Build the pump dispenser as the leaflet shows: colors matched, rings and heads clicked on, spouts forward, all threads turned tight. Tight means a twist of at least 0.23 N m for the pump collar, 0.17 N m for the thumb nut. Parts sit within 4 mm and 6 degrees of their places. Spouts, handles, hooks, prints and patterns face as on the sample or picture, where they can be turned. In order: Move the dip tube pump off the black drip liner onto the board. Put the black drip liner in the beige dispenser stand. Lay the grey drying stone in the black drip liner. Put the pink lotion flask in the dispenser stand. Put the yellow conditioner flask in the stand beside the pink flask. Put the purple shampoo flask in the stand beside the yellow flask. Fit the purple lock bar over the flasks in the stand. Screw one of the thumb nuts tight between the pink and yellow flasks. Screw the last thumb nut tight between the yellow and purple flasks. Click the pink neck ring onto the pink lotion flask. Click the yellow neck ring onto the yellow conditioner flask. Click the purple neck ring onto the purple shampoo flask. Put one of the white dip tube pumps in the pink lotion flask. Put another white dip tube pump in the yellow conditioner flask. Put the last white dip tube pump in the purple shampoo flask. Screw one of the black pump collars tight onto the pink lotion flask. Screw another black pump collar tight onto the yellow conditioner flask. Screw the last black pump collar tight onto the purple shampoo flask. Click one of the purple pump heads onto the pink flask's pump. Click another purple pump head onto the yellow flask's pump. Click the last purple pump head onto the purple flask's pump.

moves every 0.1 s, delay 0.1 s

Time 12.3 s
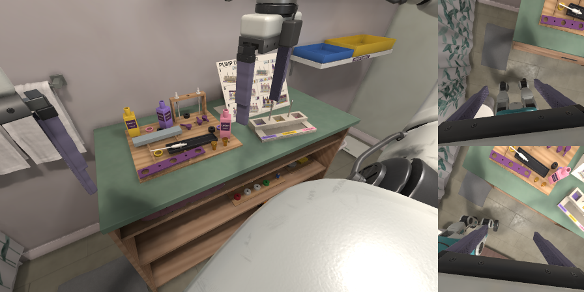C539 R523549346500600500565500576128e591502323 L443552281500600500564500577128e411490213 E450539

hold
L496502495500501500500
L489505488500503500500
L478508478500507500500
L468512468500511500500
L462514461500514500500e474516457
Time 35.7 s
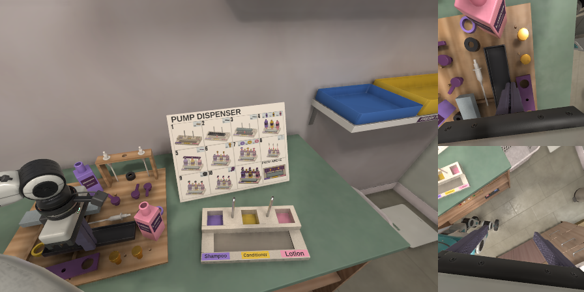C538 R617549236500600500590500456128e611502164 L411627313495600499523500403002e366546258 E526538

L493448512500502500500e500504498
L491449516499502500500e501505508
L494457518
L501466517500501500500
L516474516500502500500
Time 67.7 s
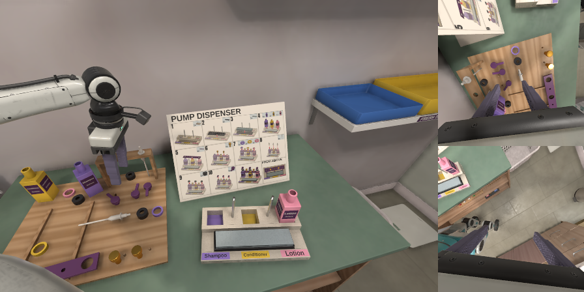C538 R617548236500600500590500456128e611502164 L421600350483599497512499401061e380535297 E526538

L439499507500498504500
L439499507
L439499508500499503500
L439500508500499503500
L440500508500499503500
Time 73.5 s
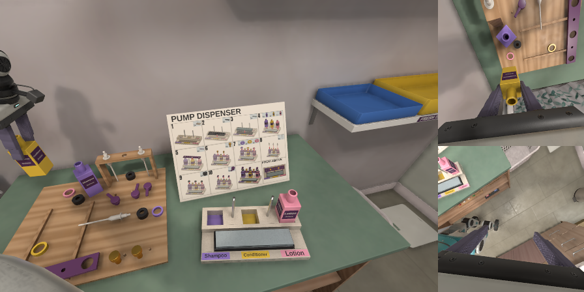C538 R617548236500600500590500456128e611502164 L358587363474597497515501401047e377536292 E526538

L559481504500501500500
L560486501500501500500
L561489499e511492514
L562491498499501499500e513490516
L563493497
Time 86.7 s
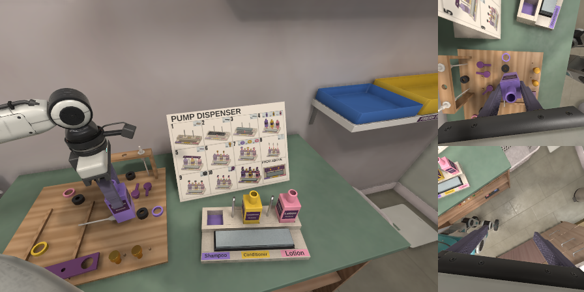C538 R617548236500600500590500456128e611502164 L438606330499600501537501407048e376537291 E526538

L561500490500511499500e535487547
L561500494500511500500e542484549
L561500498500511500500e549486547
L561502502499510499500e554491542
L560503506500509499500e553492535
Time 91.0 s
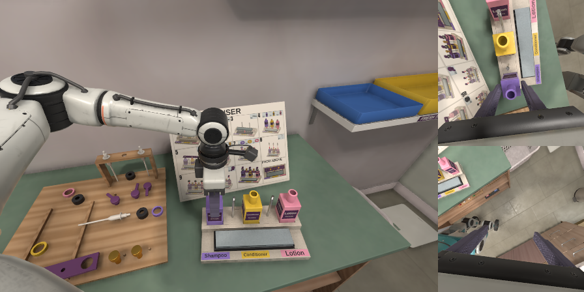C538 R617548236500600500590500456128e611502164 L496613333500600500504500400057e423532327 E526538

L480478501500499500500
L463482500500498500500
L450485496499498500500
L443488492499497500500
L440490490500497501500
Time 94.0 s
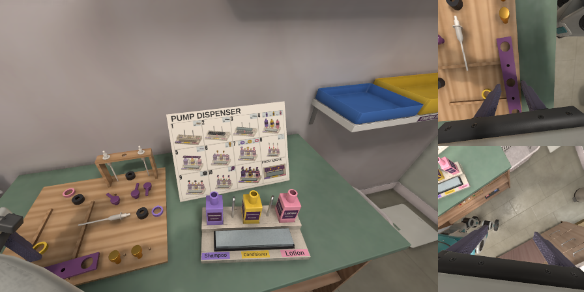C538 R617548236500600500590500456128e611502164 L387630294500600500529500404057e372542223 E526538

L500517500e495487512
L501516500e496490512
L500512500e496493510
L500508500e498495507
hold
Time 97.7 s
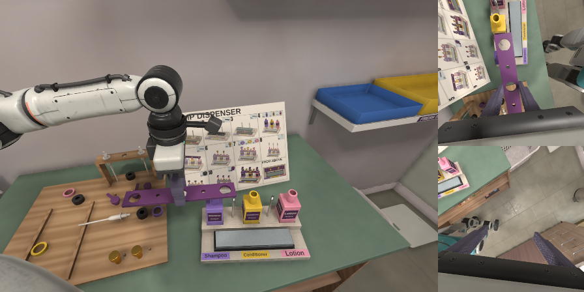C538 R617548236500600500590500456128e611502164 L487593326499600500510500400041e413537324 E526538

L561503514500503499500
L560507515501503499500
L557511513501503499500
L552515511
L538517507501502499500
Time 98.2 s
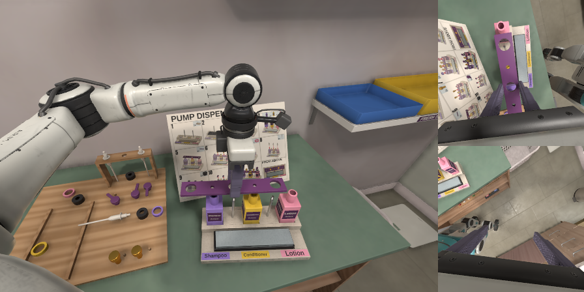C538 R617548236500600500590500456128e611502164 L515597332499600499505499400041e444539330 E526538

L523516504
L510510502
hold
hold
L500500500
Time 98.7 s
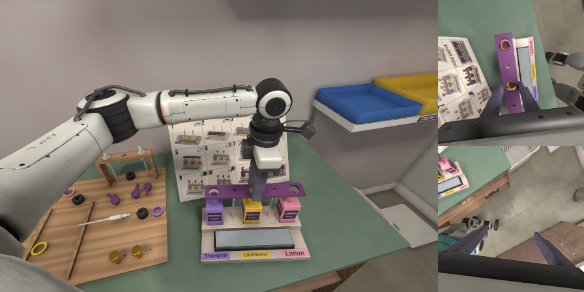C538 R617548236500600500590500456128e611502164 L524602334500600500504500400041e450541330 E526538

hold
L500502500
L500504500500500499500e497500500
L500506500e496501500
L500505500e498502500
L500505500e500502500
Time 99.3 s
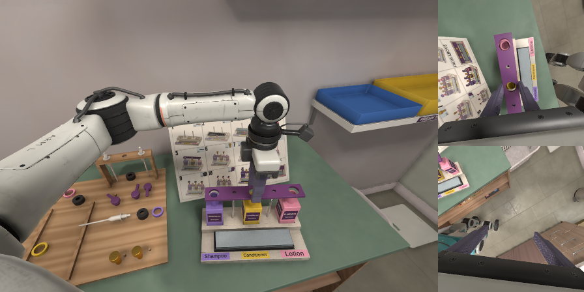C538 R617549236500600500590500456128e611503164 L524605334501600500504500400041e449543330 E526538

L501504500e500501500
L501505500e501500500
L500505500e500501500
L500504500e500502500
L500505500
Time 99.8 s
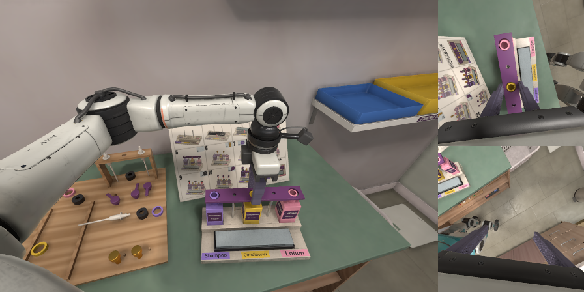C538 R617548236500600500590500456128e611502164 L524607334501600500504500400041e449543330 E526538

L500505500
L500505500
L500505500
L500505500
L500505500
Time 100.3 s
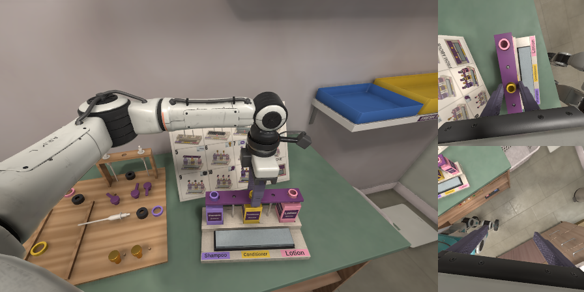C538 R617548236500600500590500456128e611502164 L524610334501600500504500400041e449544329 E526538

L500504500
L500504500
L500505500
hold
L500501500
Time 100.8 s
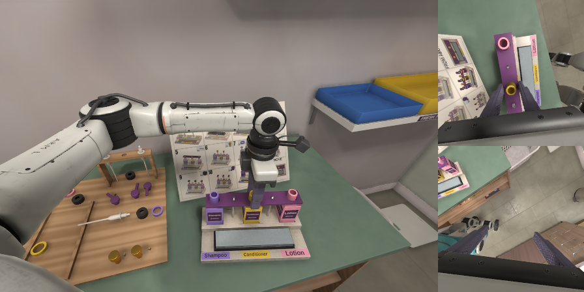C538 R617548236500600500590500456128e611502164 L524612334501600500504500400041e449545329 E526538

hold
hold
L500500500500500500510
L500500500500500500506
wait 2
L500498500
L500489500
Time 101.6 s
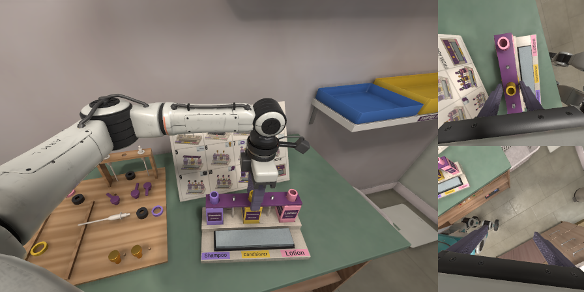C538 R617548236500600500590500456128e611502164 L524612334501600500504500400047e449545329 E526538

L498480500
L493475498500496500500
L484475495499490500500
L468481490499482500500
L454488486500475500500
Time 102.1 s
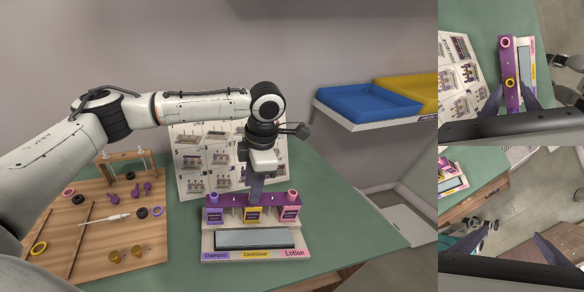C538 R617548236500600500590500456128e611502164 L517600332501600500518500402047e441541330 E526538

L448496484500471500500e449498494
L448502483499469500500e449499491
L450507484499467501500e451501487
L451511485499467501500
L454514486499467500500
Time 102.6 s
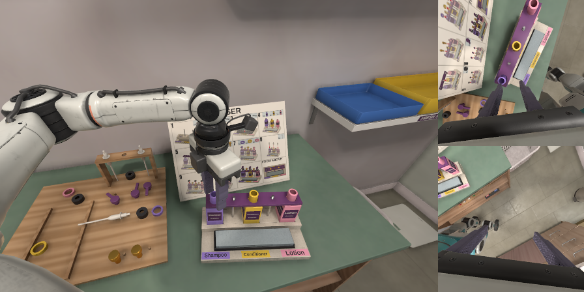C538 R617549236500600500590500456128e611502164 L492602324501600501565500424047e414542324 E526538

L456520486499468500500
L458522487499468501500
L458525486499467501500
L457525485499467500500
L454524484499468500500
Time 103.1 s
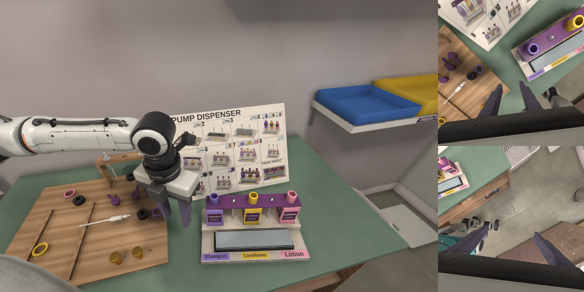C538 R617550236500600500590500456128e612503164 L469614317501600500597500476047e391544309 E526538

L452521483500471501500
L455518483500475501500
L465515487500482500500e475491464
L477513492500489500500
L489507497500495500500
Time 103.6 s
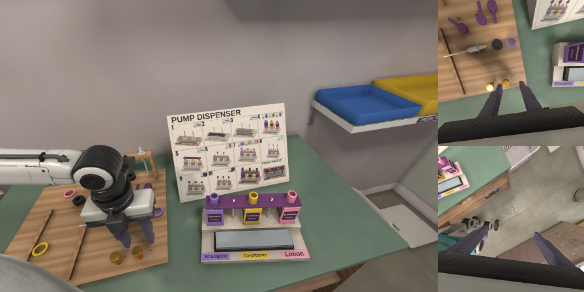C537 R617549236500600500590500456128e611502164 L446623309500600501598499521047e375538289 E526538

hold
hold
L500501500499500501490
L500506500
L500512500500500500500
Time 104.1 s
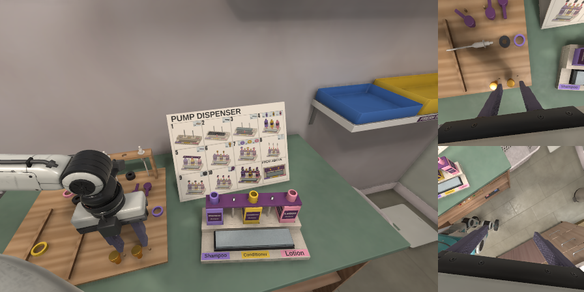C538 R617548236500600500590500456128e611502164 L445625308500600500597500524047e375538289 E526538

L500517499
L501520499
L501518499
L500513500
L500507500
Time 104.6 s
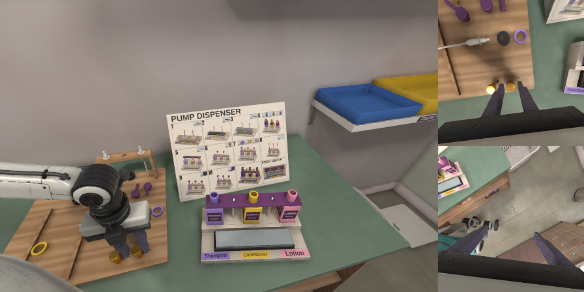C538 R617548236500600500590500456128e611502164 L445634308500600500597500524037e376540291 E526538

hold
L500500500
hold
L500500500500500500472
hold
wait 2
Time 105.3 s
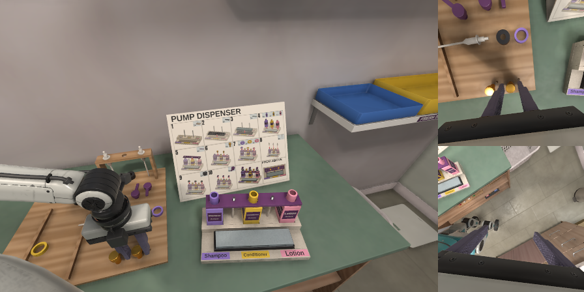C538 R617548236500600500590500456128e611502164 L445635308500600500597500524024e377541292 E526538

hold
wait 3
L501492501
L504486502
L515487508500499500500
L527492514500497500500
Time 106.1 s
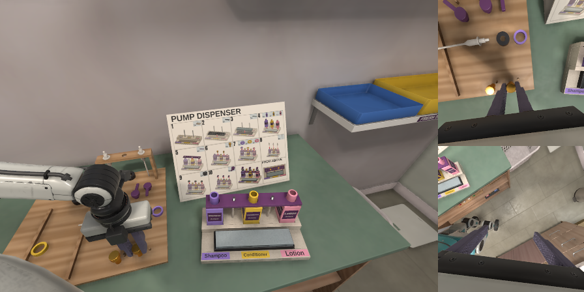C537 R617548236500600500590500456128e611502164 L448630310500600500597500524024e378541294 E526538

L542492517500495500500e532514541
L553487517500493500500
L557480513501492500500
L557475508500491499500
L555471505500491499500
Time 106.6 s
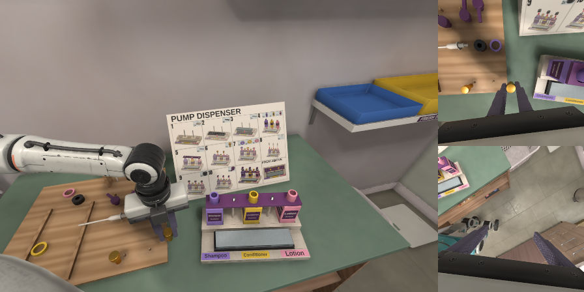C538 R617548236500600500590500456128e611502164 L472623316499600500594501535024e400548316 E526538

L554468503500491499500
L554466503501491499500
L554466504500490499500e555489520
L554468506500490500500e556485516
L554471509500491500500e555484511
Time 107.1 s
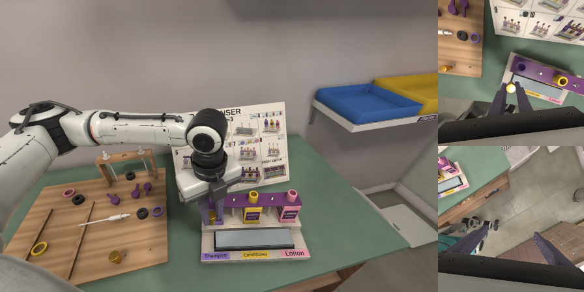C538 R617549236500600500590500456128e611502164 L501606319500600500586500552024e430544329 E526538

L555477514500491499500
L556483520501492499500
L553493525501493499500
L547502528501494499500
L533510524501495499500
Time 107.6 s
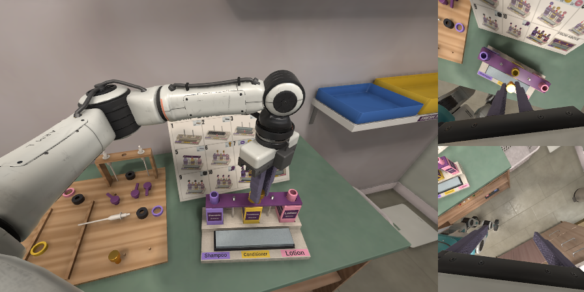C538 R617548236500600500590500456128e611502164 L530596328499600499577501564024e459539328 E526538

L519513517
L508509510501499499500
L502503504
hold
hold
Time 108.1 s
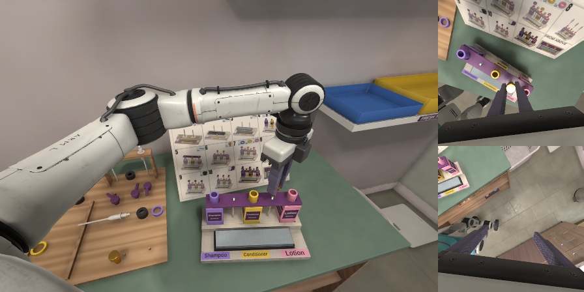C538 R617548236500600500590500456128e611502164 L538600334500600500574500567024e464540327 E526538

L500502500
L500503500
L501504499
L501504499
L500505500
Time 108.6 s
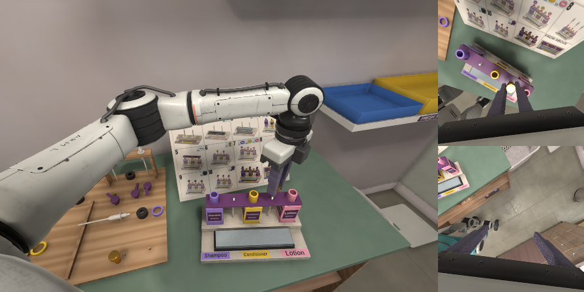C538 R617548236500600500590500456128e611502164 L538602334500600500574500567024e464541327 E526538

L500504500
L500504500
L500504500
L500503500
hold
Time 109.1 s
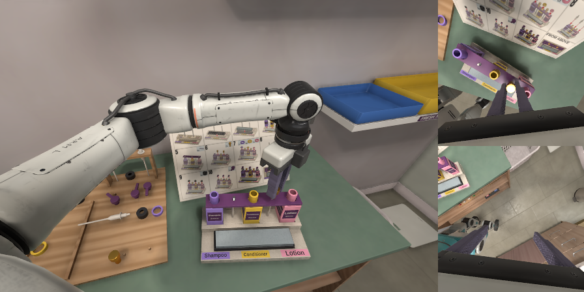C538 R617548236500600500590500456128e611502164 L538604334500600500574500567024e464542327 E526538

hold
hold
L500500500500512500500
L500500500500525500500
L500499500500539500500e500496500
L500499500500549500500
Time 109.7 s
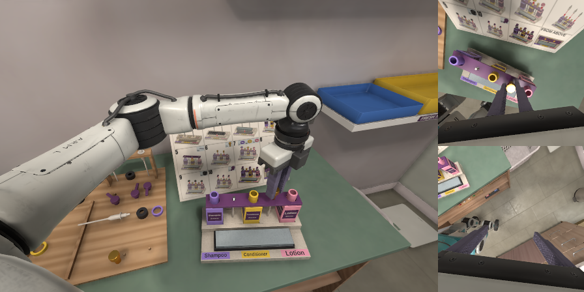C538 R617548236500600500590500456128e611502164 L538605334500600500589500546024e464542327 E526538

L500499500500554500500
L500499500500555500500
L500499500500555500500e501494501
L501499500500555500500
L501499500500555500500
